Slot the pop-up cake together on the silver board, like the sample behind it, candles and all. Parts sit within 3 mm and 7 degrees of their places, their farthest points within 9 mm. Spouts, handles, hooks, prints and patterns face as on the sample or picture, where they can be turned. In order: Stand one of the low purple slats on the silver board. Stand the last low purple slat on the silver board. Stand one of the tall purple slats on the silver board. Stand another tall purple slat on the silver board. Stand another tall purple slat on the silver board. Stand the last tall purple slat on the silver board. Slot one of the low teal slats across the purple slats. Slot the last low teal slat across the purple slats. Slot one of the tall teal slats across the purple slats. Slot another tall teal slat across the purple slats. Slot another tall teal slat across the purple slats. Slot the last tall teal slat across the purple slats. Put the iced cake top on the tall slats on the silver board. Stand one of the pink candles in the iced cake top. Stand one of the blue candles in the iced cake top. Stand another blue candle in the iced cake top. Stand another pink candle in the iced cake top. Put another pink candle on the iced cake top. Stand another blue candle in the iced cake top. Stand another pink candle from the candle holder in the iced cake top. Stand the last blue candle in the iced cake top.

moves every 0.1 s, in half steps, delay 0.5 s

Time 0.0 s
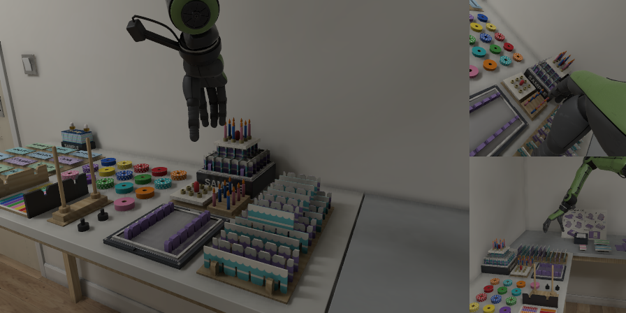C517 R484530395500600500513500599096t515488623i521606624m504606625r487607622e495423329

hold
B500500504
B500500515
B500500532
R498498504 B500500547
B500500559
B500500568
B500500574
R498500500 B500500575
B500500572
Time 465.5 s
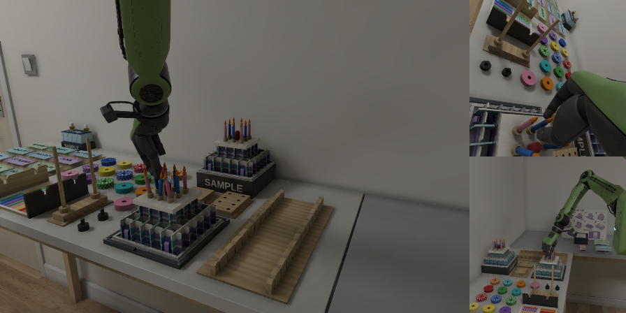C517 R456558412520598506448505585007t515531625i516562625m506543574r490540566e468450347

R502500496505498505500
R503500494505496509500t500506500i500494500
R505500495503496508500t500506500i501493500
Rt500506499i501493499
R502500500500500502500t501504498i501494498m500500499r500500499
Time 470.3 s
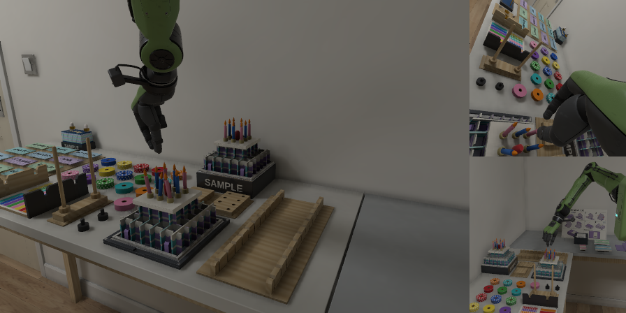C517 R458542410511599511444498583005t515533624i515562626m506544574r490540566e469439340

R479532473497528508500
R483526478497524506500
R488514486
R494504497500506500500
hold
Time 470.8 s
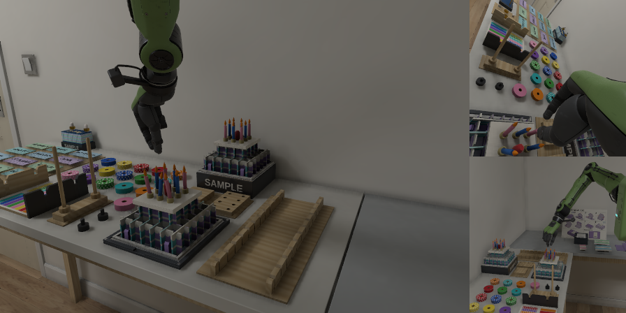C517 R457543410511599510447497584006t515532624i516562626m506544574r490540566e469440340

hold
R500502500
R500510500e500512500
R500526500e500526500
R500540502e500538502
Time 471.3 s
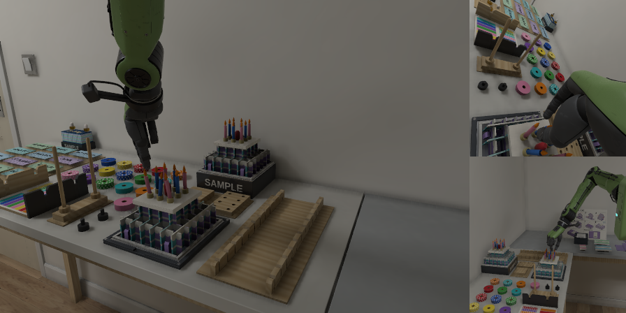C517 R453549405509599507461497592007t515531624i516562626m506544574r490540566e470445335

R500542502e500542502
R500532502e500532502
R500516502e500516500
hold
hold
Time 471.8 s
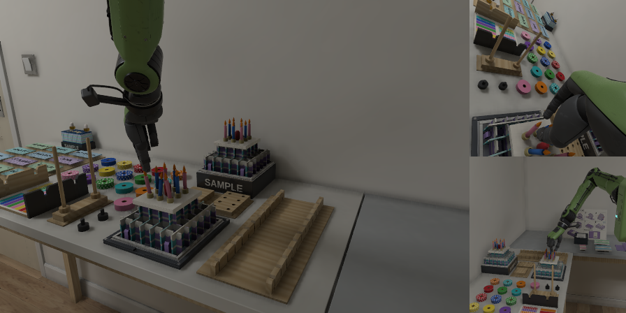C517 R453551405509599507462497592007t515531624i516562626m506544574r490540566e470448335

hold
hold
R502500496501496508500t500505500i500495500
R505500495502492514500i500494500
R505500495t500505500i500494500
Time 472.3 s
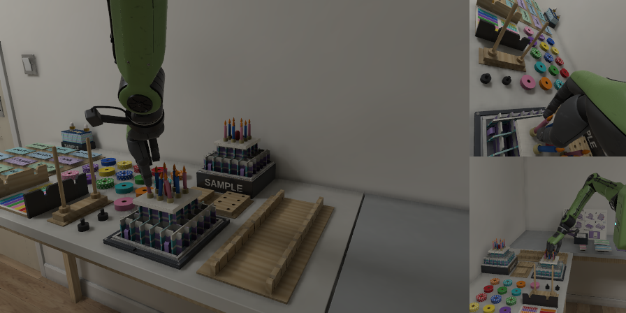C517 R454558405509599507462497592007t515531624i516562626m506544574r490540566e470455335

Rt500505500i501494500
Rt500505500i501494500
Rt501503499i501495498
Ri501495497m500500498r500500498
Rm500500497r500500497
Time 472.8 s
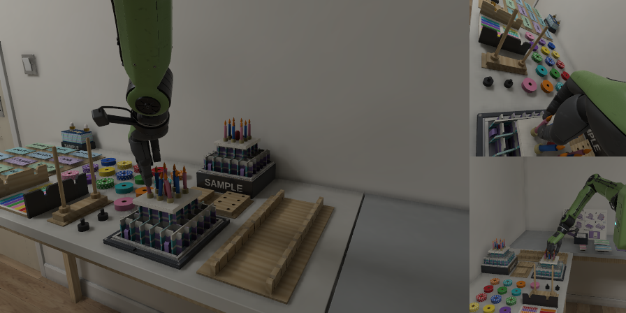C517 R454558405502600508459493591001t515535624i516558626m506544574r490540566e470456333

Ri500498498m500500497
Rm500500497r500501498
R502498502498502498500
hold
R504500502499502496500
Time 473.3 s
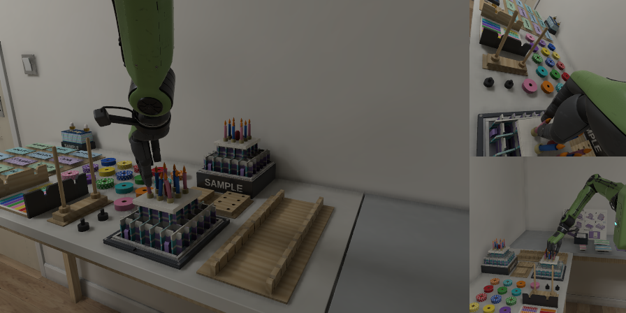C517 R454558405502600508459493591000t515535625i516554626m506544573r490540565e470456333

hold
hold
R500498500
hold
hold
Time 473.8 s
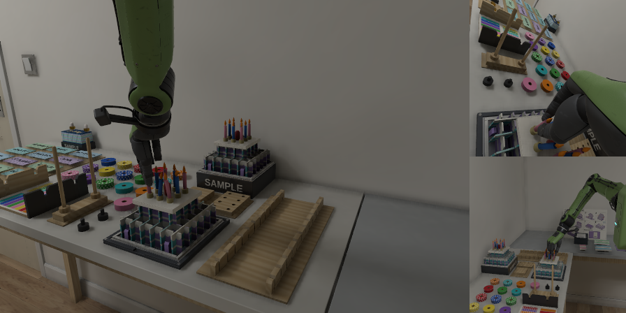C517 R454558405503600508460494591000t515536625i516555625m506544570r490541562e470456334

R500500502499502496500
R498498504495502493500
R498498504
hold
hold
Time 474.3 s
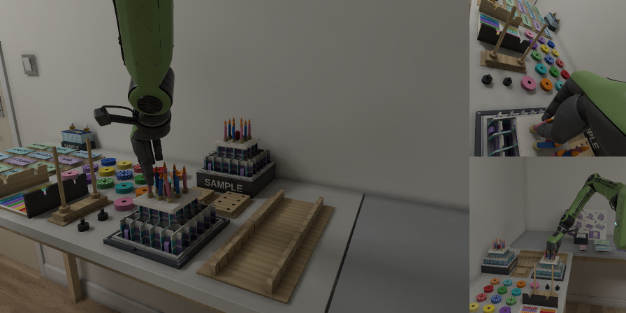C517 R455558405504600507460495591000t515536625i516555625m506544570r490541562e470455334

hold
Rt500502500i500498500
Rt500501500i500499500
Rt500498500i500501500
Rt500497500i500503500
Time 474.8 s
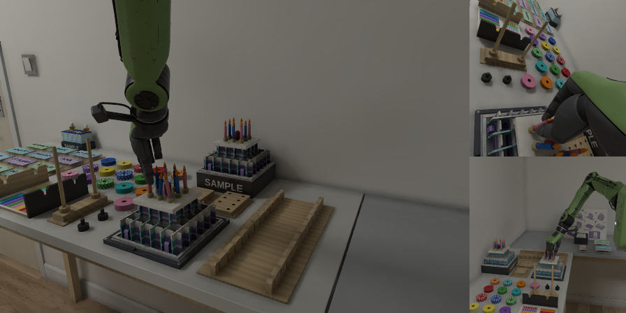C517 R455558406507600505461498592000t515536625i516555625m506544570r490541562e470453337

Rt500496500i499504500
Rt500496500i499505500m500500501r500500501
Rt500498500i499504500m500500502r500499502
Rm500500502r500499503
Rm500500502
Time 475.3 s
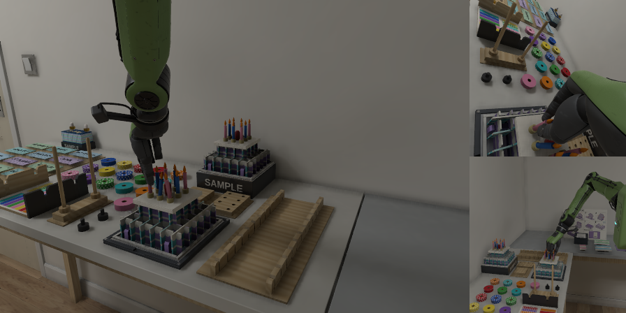C517 R455558405507600505461498592001t515534625i516556626m506544569r490541562e470453337

Rm500500502r500500502
hold
Rm500500501
Rm500500501
hold
hold
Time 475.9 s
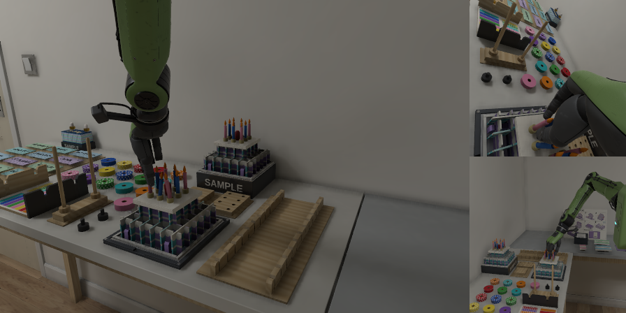C517 R455558405507600505461498592007t515530625i515562626m506544573r490540565e470453337

R500496500
R500482500e500484498
R500464500e500466498
R498452500e500454498
R498450500e500452498
R498458500e500458498
R500472500e500472498
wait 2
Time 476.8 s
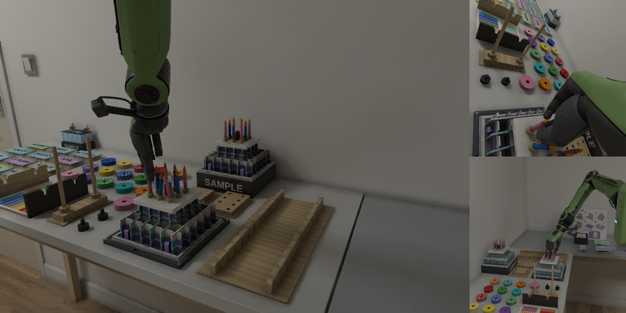C517 R455554406507600505461498592008t515530625i515562626m506544574r490540566e470450337

hold
hold
R504502499502514500500t500501500
R510504497506528503500
R513504496507534505500
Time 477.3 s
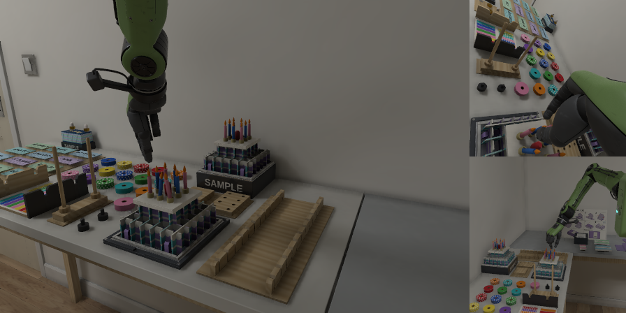C517 R455545405507600505461498592008t515530625i515562626m506544574r490540566e470441337

R513504496507534507500
R511504495507534507500
R511504495507534507500
R511504495507534507500
R511504493507532507500
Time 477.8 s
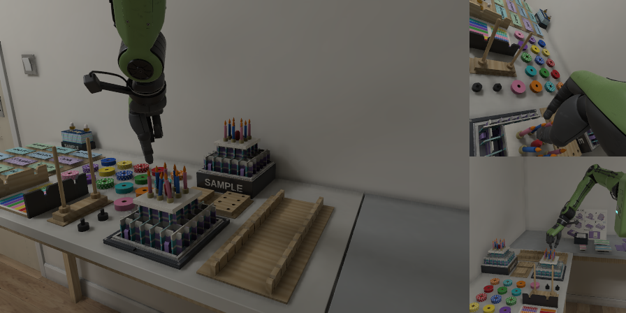C517 R456546405507600506470496595007t515531625i515562626m506544574r490540566e470443334

R509504493507532507500
R509504493507532509500
R507506493507532509500
R507506491507532509500
R507504491507534509500
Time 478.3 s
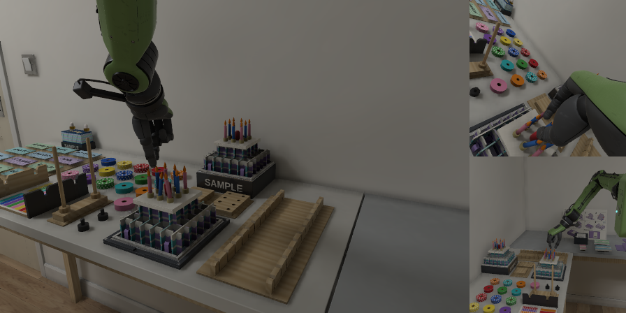C517 R459547404503599511500489599007t515531625i515562626m506544574r490540566e469451324

R507504491507532509500
R503502494503520506500
hold
R500500500
hold
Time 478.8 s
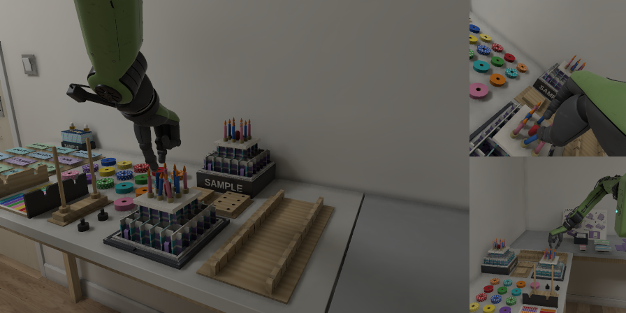C517 R461549403500599517530484594007t515531625i515562626m506544574r490540566e467460315

R500502500
R500510500e499514496
R500526500e498530498
R500538502e500542498
R500540502e500542500
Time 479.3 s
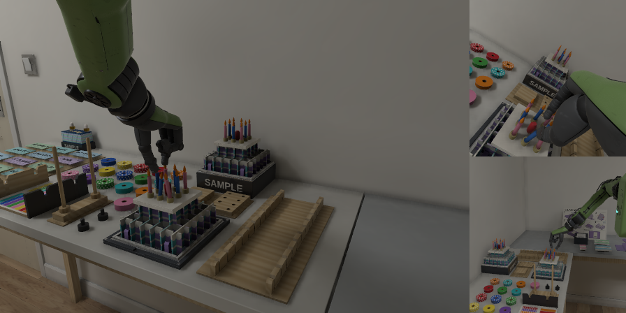C517 R462549401498598520545483588007t515531625i515562626m506544574r490540566e466463311

R500532502e500534500
Re500516500
hold
R498498500
R498500500500500500500
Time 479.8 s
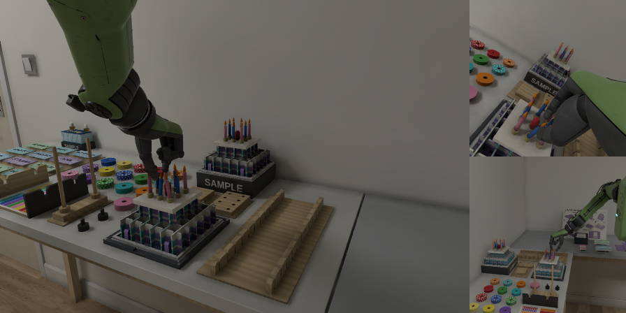C517 R462554401498598520544483588007t515531625i515562626m506544574r490540566e466469311

R500502500
Rt500506500i501494500
hold
Rt500506500i501493500
Rt500506499i501493499
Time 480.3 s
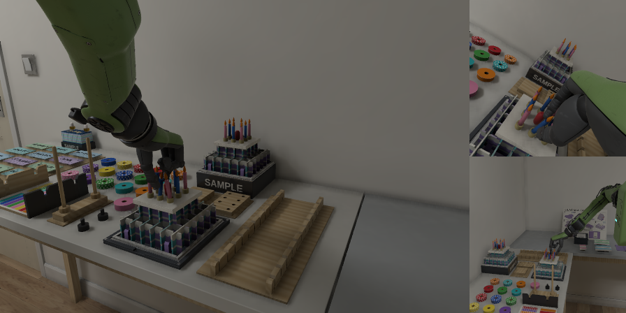C517 R462558401498598520544483588007t515531625i515562626m506544574r490540566e466472311

Rt500504498i500495498
Rt501505498i501496498m500500498r500500498
Rm500500497r500500497
Rt501504499m500500497r500500497
Rt500504499m500500497r500501498
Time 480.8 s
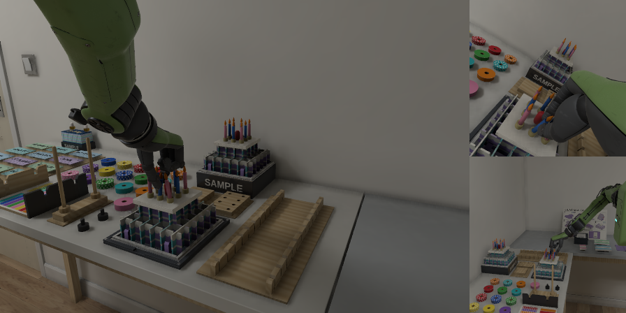C517 R462558401498598520544483588000t515536625i516557626m506544574r490540566e466473311

hold
hold
R498500502502498500500
R494500503504498501500
R494500503504498501500
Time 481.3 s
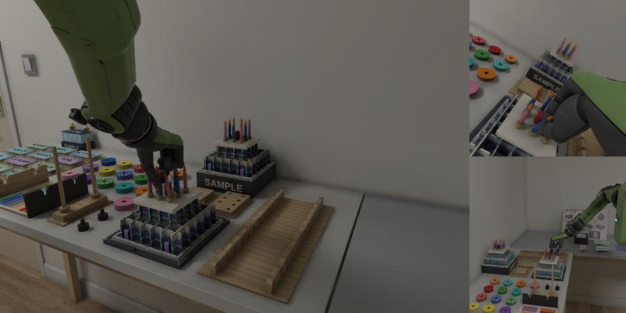C517 R462558401498598520544483588000t515537625i517556626m506544571r490540563e466473311

R494500503504498502500
R496500503
R498500504502500500500
hold
hold
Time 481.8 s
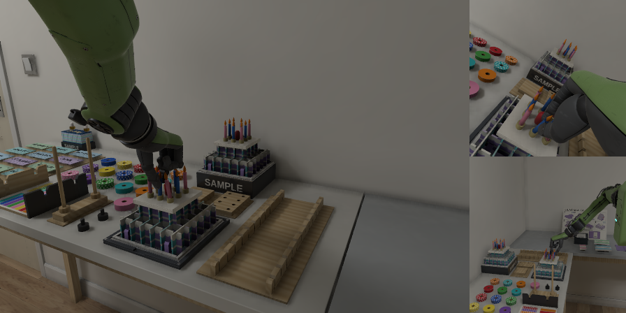C517 R462558402498598521544482588000t515537625i517556626m506544569r490541562e465474310

hold
hold
Rt501502499i500498499
Rt500501500i500499500
Rt500499500i500501500
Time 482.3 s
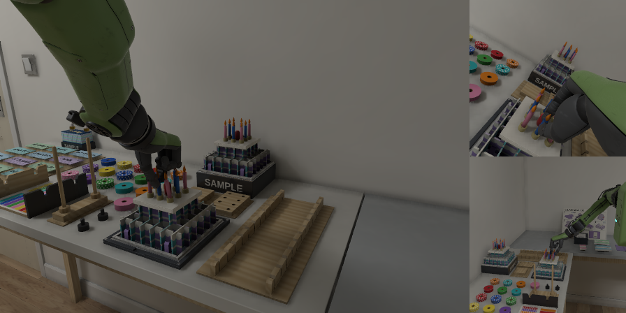C517 R461558402497597523543480588000t515537625i517556626m506544569r490541562e464476308

Rt500497500i500503500
Rt500496500i500504500
Rt500496500i499505500m500500501r500500501
Ri499503500m500500502r500499502
Rm500499503r500499503
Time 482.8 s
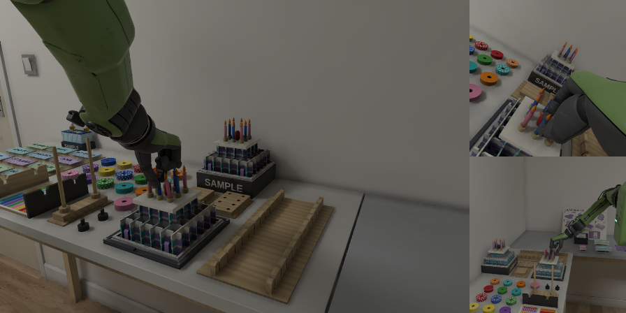C517 R461558402497597523543480588000t515536625i516557626m506544569r490541562e464476308

Rm500499503
Rm500500502
Rm500500502r500500501
hold
hold
R500496500
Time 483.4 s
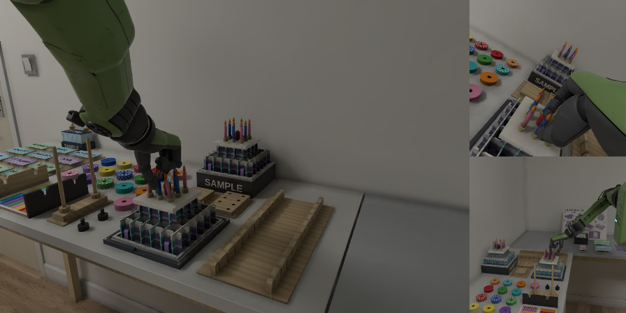C517 R461558402497597523543480588006t515531625i516562626m506543572r490540565e464476308

R500482500e500484500
R500466500e500466500
R498454500e502454502
R498454498e498456498
R498466498e498466498
R500484498e498484498
hold
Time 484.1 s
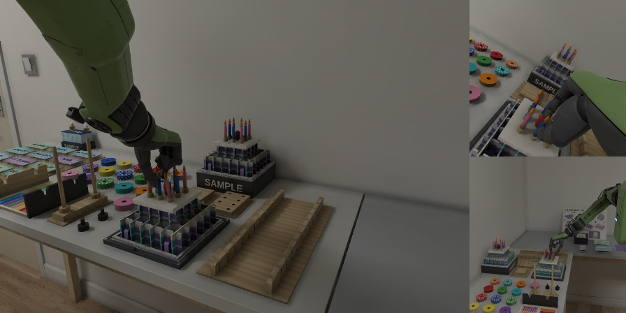C517 R461556402497597524543480588006t515531625i516562626m506543574r490540566e464475308

hold
hold
hold
R504502502496486498500
R508506501495474495500
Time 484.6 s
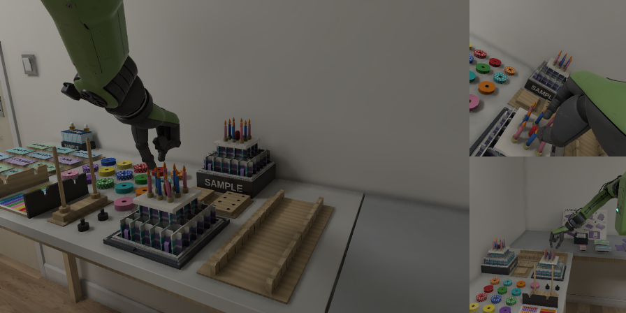C517 R461548402497597523543480588006t515531625i516562626m506543574r490540566e464466308

R510506501493468495500
R510506501493468495500
R510504499493466495500
R508502497492466497500
R508500497492466497500
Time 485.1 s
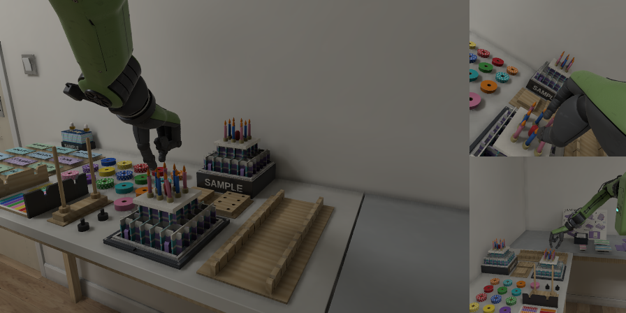C517 R461548402496598522537481591006t515531625i516562626m506543574r490540566e465465309

R508498497492468497500
R508496497494468499500
R507496495494470499500
R504496497496480499500
hold
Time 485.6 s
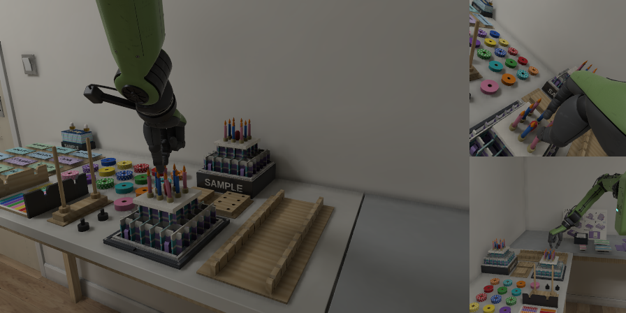C517 R464549401495599514508486599006t515531625i516562626m506543574r490540566e468455317

hold
hold
R498506500
R500518500e500518502
R500534500e500532502
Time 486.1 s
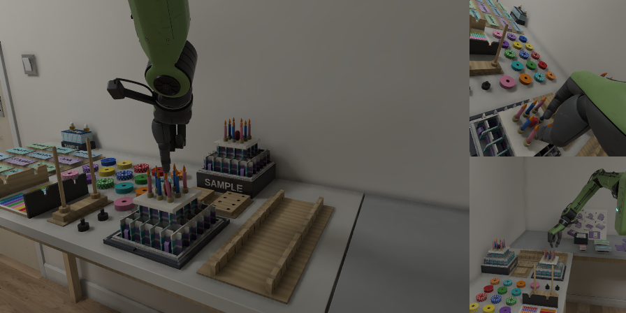C517 R465549400493599508484491598006t515531625i516562626m506543574r490540566e470449325

R500542502e500542502
R500542502e500540502
R500528502e500528502
hold
hold
hold
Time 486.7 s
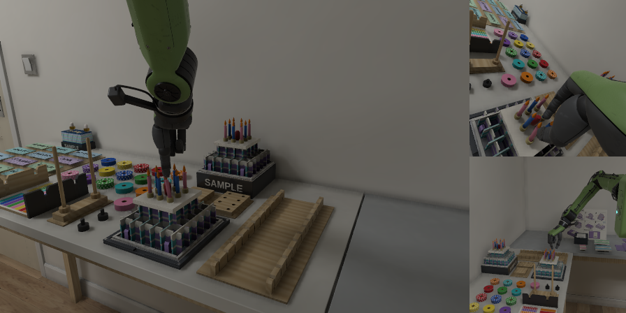C517 R465552400493599508484491598006t515531625i516562626m506543574r490540566e470452325

hold
hold
R502500496499498504500t500506500i500494500
R503500492501496506500
Rt501506500i501493500
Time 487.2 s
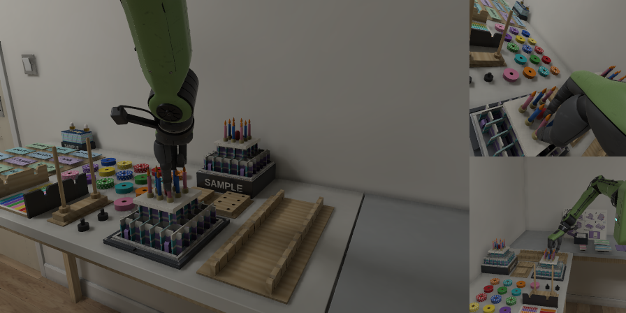C517 R465558401493599508484491598006t515531625i516562626m506543574r490540566e470458326

R500500498500498502500t500505500i501493500
Rt501502499i501496499
Rt501504498i501495498m500500498r500500498
Ri500497498m500500497r500500497
Rm500500497
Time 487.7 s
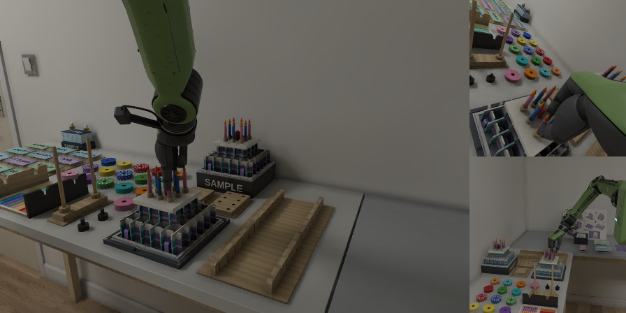C517 R466558400490599508483490598000t515536625i516557626m506543574r490540566e470458325

Rt500504499m500500497r500501498
R502500500500500498500
R504500501
hold
hold
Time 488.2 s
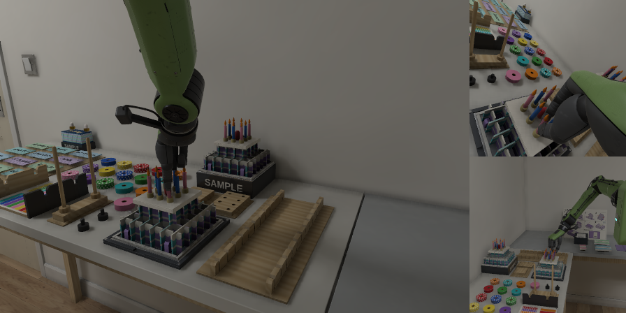C517 R466558400490599508483491598000t515536624i516556626m506543572r490540564e470458325

hold
R502498502500502498500
R504498502
hold
R500500500
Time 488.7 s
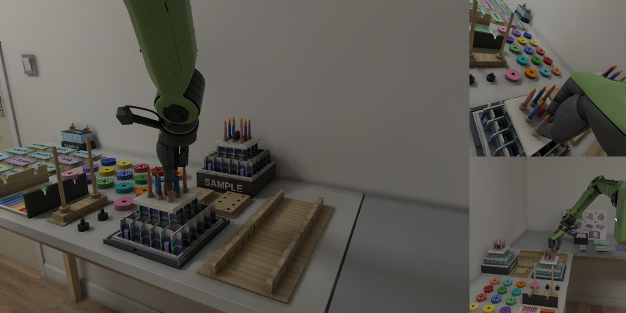C517 R466558399491599508483491598000t515537624i516556626m507543570r490541562e470458325

hold
hold
Rt500502500i500498500
Rt500499500i500499500
Rt500498500i500501500
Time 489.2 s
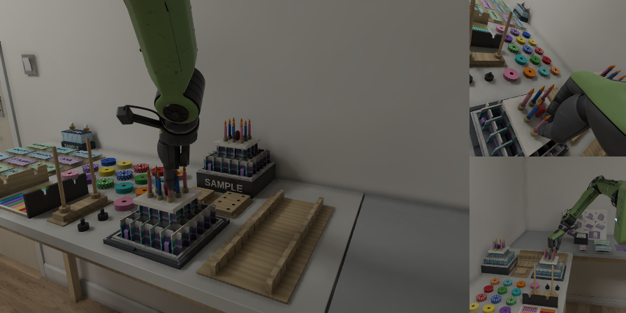C517 R467558400492599508483491598000t515537624i516556626m507543570r490541562e470458325

Rt500497500i500503500
Rt500497500i499505500
Rm500500501r500500501
Rm500500502r500499502
Rm500500502r500499503
Rm500500502
Rm500500502
